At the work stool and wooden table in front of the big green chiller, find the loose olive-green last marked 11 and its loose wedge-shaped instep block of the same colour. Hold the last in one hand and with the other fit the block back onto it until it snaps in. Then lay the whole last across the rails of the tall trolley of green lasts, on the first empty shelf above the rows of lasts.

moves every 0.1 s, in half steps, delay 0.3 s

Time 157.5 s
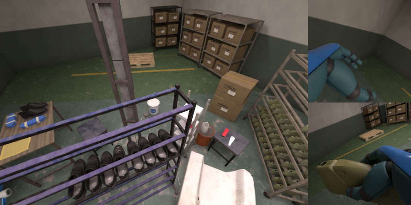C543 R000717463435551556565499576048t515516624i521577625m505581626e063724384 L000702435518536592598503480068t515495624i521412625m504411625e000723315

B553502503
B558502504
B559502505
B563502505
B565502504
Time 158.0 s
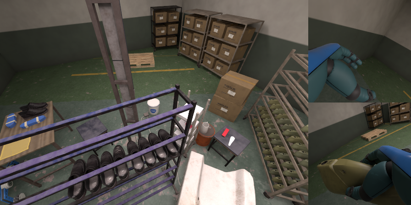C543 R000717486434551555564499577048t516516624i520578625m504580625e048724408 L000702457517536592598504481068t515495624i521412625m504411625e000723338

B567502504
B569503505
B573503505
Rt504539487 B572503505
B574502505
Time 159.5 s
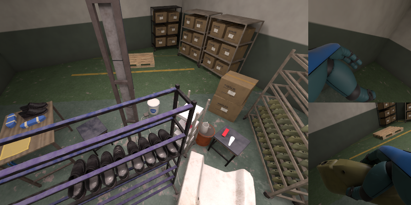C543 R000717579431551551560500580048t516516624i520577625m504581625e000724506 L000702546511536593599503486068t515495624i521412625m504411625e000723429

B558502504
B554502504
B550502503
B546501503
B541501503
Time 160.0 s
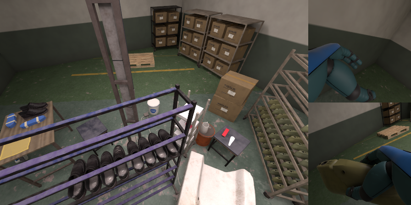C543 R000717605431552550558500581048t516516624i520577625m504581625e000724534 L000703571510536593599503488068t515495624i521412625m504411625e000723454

B537501503
Rt503539487 B532501502
B527501502
B522501502
B517501501
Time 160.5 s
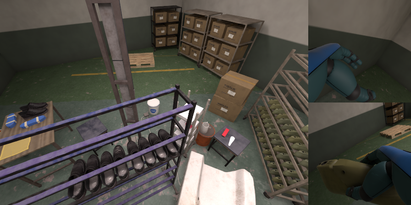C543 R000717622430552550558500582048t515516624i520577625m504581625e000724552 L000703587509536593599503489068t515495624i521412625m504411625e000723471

B511500500
B507500500
B503500499
B504499495
B510498489
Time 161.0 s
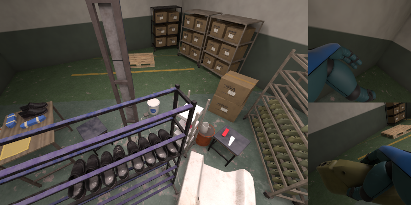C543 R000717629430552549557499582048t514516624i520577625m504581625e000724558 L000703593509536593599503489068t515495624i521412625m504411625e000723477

B516496483
B522495476
Rt506539487 B527493470
B532492464
B537491459
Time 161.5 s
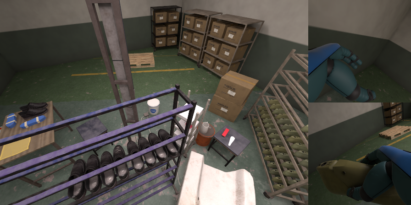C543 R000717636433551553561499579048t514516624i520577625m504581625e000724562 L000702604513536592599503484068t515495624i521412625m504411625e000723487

B542489453
B546488448
B549487444
B553485440
B557484435
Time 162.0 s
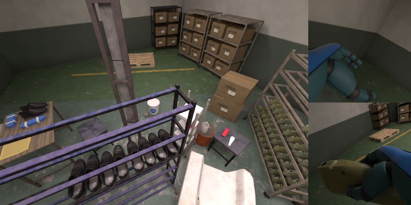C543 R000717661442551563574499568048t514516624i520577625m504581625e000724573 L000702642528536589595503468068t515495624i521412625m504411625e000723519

B561483431
B564482428
B566481425
B567481423
B569480422
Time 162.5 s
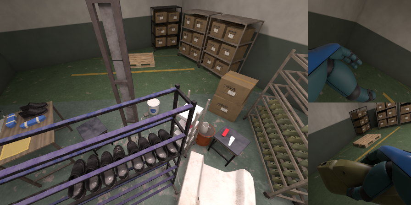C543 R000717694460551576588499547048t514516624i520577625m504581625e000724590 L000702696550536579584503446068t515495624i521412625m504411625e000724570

B571479420
B570479421
B570479420
B569480421
B570480421
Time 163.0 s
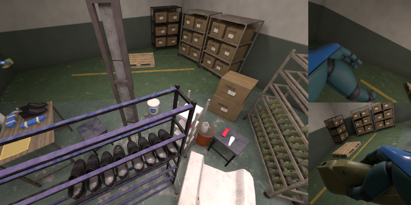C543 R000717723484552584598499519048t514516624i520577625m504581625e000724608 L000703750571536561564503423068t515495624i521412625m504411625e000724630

Rt507539487 B568481423
B566481425
B564481426
B562482429
B560483432
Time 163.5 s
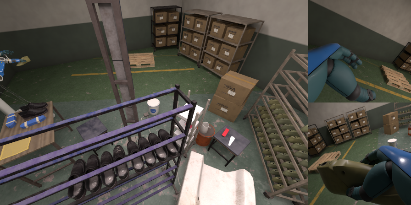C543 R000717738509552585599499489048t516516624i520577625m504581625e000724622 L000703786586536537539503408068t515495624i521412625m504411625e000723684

B556485437
B553486440
B548487445
B544488451
B541489455
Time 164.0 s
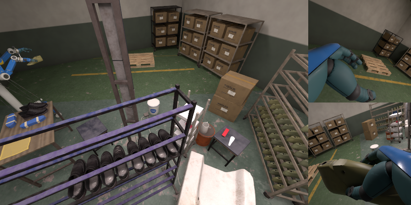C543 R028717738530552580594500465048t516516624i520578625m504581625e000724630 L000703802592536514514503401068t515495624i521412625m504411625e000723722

Rt504539487 B536491460
B530493465
B525494471
B519495478
B514497485
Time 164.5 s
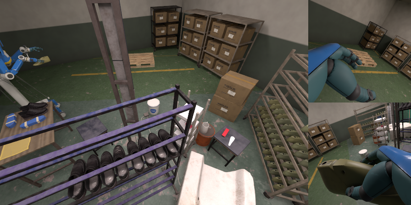C543 R056717732543552574587500450048t516516624i520578625m504581625e000724634 L014703804593536499498503400068t515495624i521412625m504411625e000723742

B508498491
hold
hold
hold
hold
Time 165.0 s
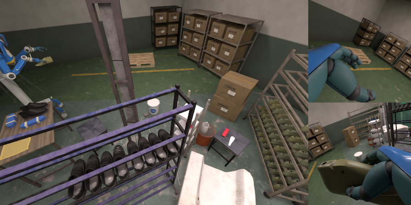C543 R064717729547552572584500445048t516516624i520578625m504581625e000724634 L026702803593536494493503400068t515495624i521412625m504411625e000723747

hold
hold
hold
hold
Rt503539487
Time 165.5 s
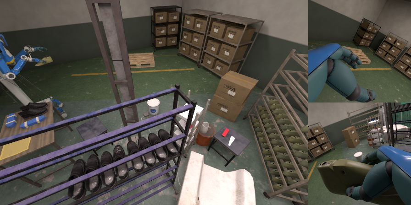C543 R064717729547551572584499445048t516516624i520578625m504581625e000724635 L025702803593536494493503400068t515495624i521412625m504411625e000723747

hold
hold
B501500500
B505500499
B510499498
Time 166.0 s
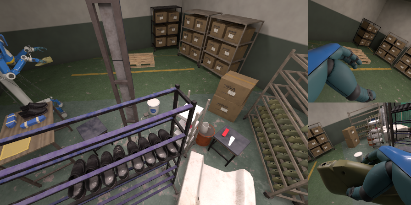C543 R063717729547551572584499445048t514516624i520577625m504581625e000724635 L025702803593536494493503400068t515495624i521412625m504411625e000723747

B515499497
B519499496
B525499495
B529498494
B533498494
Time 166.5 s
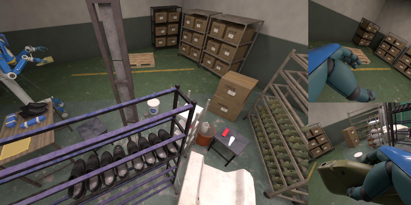C543 R069717731548551571583499445048t514516624i520577625m504581625e001724638 L031702806593536494492504400068t515495624i521412625m504411625e000723751

B537498493
B543497492
B546497491
Rt506539487 B549497490
B553496489
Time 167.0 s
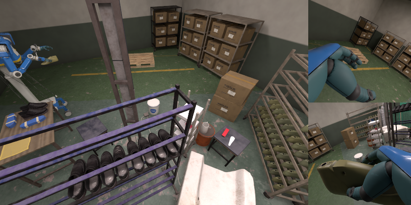C543 R085717739550551570582499443048t514516624i520577625m504581625e016724647 L050702815593536491489504401068t515495624i521412625m504411625e000723762

B557496489
B559496489
B562496488
B565495487
B566495486
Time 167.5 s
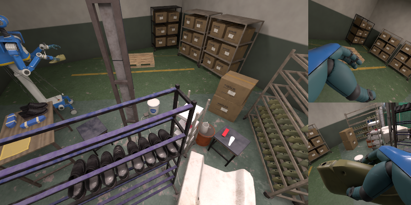C543 R113717750552551568579499439048t515516624i520577625m504581625e039724661 L080702827592536488485503401068t515495624i521412625m504411625e000723779

B568495486
B571496486
B573495486
B574495486
B574495485
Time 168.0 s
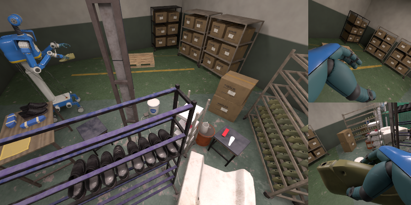C543 R150717763556551565576499435048t515516624i520577625m504581625e068724677 L122702842592536482480504402068t515495624i521412625m504411625e000723799

B575495485
B574494486
B573494486
B573495485
B573495485
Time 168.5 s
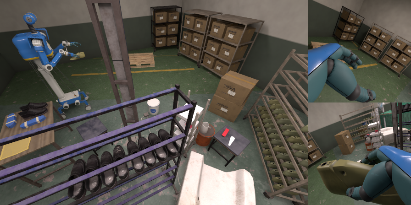C543 R185717774559552562572499431048t515516624i520577625m504581625e102724693 L161703854591536478475503403068t515495624i521412625m504411625e039723819

B573495486
B570495486
B569496486
B566496487
B563496488
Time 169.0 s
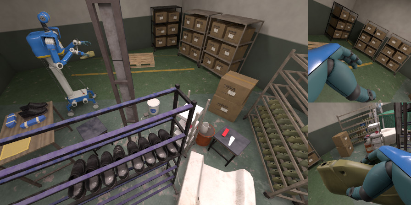C543 R226717783563552558568499427048t515516624i520577625m504581625e135724706 L207702864589536472469503405068t515495624i521412625m504411625e079723835

B562495488
B557496489
B555496489
B551497490
B547497490
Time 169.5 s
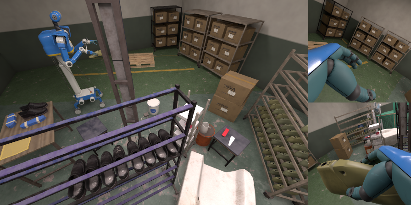C543 R256717789565551556565499424048t515516624i520577625m504581625e165724716 L240702871588536469465503406068t515495624i521412625m504411625e115723848

B543497491
B539497492
B535498493
B531498494
B527498495
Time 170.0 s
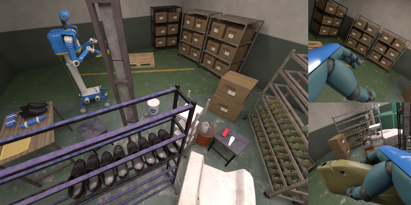C543 R280717792567551553562500422048t515516624i520577625m504581625e187724723 L267702874587536465462503408068t515495624i521412625m504411625e142723856

B522499496
B517499497
B512499498
B507500498
Rt507539487
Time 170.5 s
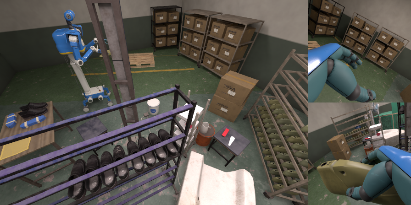C543 R294717793568552552561500421048t515516624i520577625m504581625e199724726 L283703876586536464460503408068t515495624i521412625m504411625e156723860

B503500500
B506500500
B511500499
B516501498
B521501498
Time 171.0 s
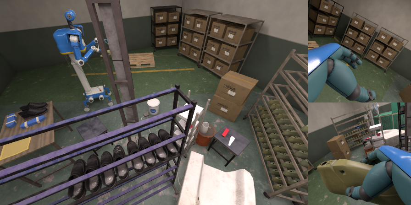C543 R296717794569551552561499420048t516516624i520578625m504581625e201724727 L284702876586536464460504409068t515495624i521412625m504411625e159723861

B526502497
B530502496
Rt504539487m500485496 B534502496
B538501496
B543502496
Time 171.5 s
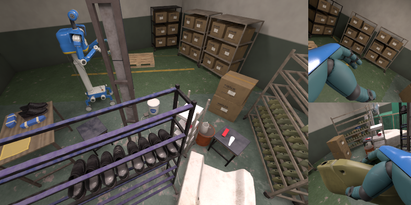C543 R308717797569551551560499420048t517516624i520578625m504581625e212724732 L297702880585536463459504409068t515495624i521412625m504411625e172723866

B545502495
B549503494
B553503494
B556503494
B558503494
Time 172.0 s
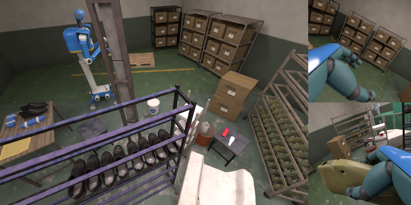C543 R330717803570551550558499419048t516516624i520578625m503581625e233724739 L321702886585536461457504410068t515495624i521412625m504411625e195723875

Rt503539487 B562503493
B565503493
B566503493
B568503492
B570503492
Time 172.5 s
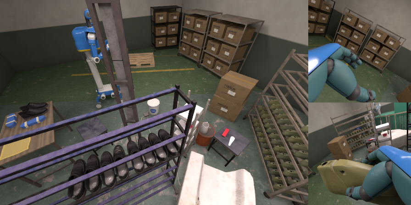C543 R361717811571551548556499417048t515516624i520577625m503581625e263724750 L354702894584536459455504411068t515495624i521412625m504411625e228723886

B571504492
B572504492
B574503492
B575503492
B575504492
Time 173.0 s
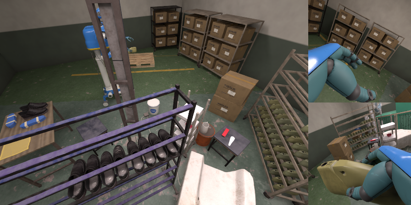C543 R397717819572551546554500416048t515516624i520577625m503581625e297724761 L393702903583536457452503412068t515495624i521412625m504411625e267723898

B574504492
B574503492
B575503491
B573504492
B571504492
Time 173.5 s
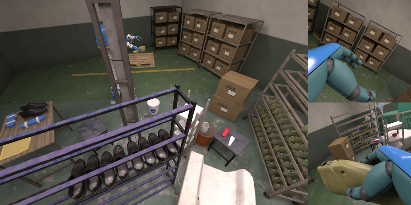C543 R437717827574551544551499414048t515516624i520577625m503581625e335724771 L435702910581536454450503414068t515495624i521412625m504411625e308723910

B571503492
B569503492
B568503493
B564503493
B562503493
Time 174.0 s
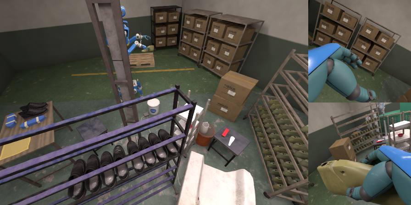C543 R474717833575551541548499413048t515516624i520577625m503581625e371724781 L475702916580536451447503415068t515495624i521412625m504411625e348723920

B560503493
B556503494
B552503494
B550503494
B546502495
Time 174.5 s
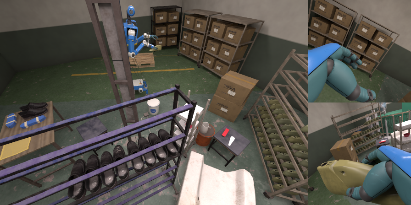C543 R507717837576552539546500411048t515516624i520577625m503581625e402724787 L510703920578536449445503417068t515495624i521412625m504411625e383723927

B543502496
B539502496
B535502496
B530501496
B526501497
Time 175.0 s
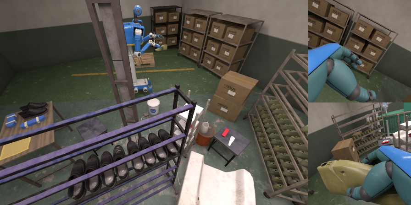C543 R531717840577552538544500410048t515516624i520577625m503581625e425724792 L536702923577536448443503418068t515495624i521412625m504411625e409723932

B522501498
B517501498
B512501498
B508501499
hold
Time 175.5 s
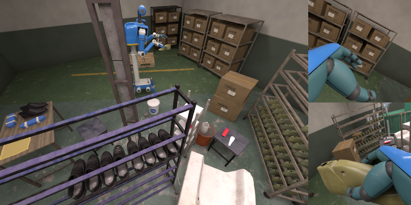C543 R544717841577552537544500410048t515516624i520577625m503581625e437724794 L550702924577536447442503418068t515495624i521412625m504411625e423723934

B502500500
B505500500
B511501499
B516501498
B520501497
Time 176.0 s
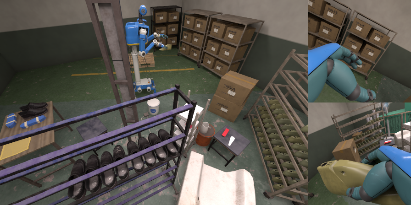C543 R546717841578551537543499410048t515516624i520577625m503581625e440724795 L552702924577536447442504419068t515495624i521412625m504411625e426723935

B524501497
B529502497
B533502496
B537502496
B541502495
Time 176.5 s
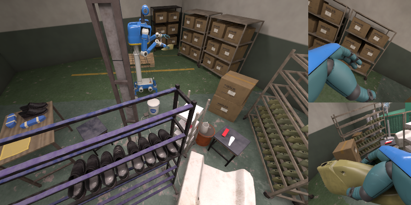C543 R558717842578551536542499409048t515516624i520577625m503581625e451724797 L564702925576536446441503419068t515495624i521412625m504411625e438723937

B545502495
B549502494
B553503494
B555503494
B559503493
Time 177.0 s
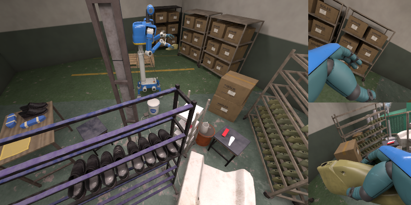C543 R580717843579551535541499409048t515516624i520577625m503581625e473724800 L588702926575536445440504420068t515495624i521412625m504411625e463723941

B561503493
B564503493
B565503492
B568503492
B570504492
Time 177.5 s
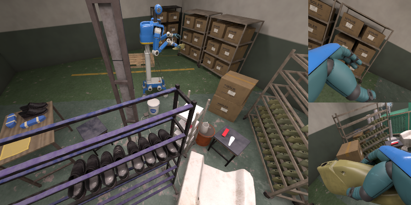C543 R612717845579551533538499408048t515516624i520577625m503581625e503724804 L622702928574536443438503422068t515495624i521412625m504411625e497723945

B572504492
B573504492
B574503491
B573503491
B574504491
